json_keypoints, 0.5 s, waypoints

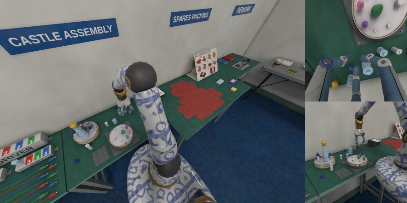R 506 3 119, 0 1 -100, 72 69 0, 27, tips 0 -21 146, 18 10 146, -19 11 146. Base. Camera 6 106 739, 56 -39 -73, -57 -82 0
{"arm": {"points": [506.0, 2.2, 239.0, 488.7, -13.2, 119.0, 522.5, 19.2, 119.1], "thumb": [0.0, -21.4, 145.8], "index": [18.4, 10.3, 145.8], "middle": [-18.7, 11.0, 146.1]}, "base": [0.0, 0.0, 0.000]}

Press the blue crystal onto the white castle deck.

{"arm": {"points": [592.6, -49.7, 211.5, 580.3, -70.1, 91.4, 606.0, -28.0, 91.7], "thumb": [0.0, -21.9, 146.0], "index": [20.1, 11.1, 146.6], "middle": [-19.7, 11.4, 146.5]}, "base": [-0.1, 0.0, 0.000]}
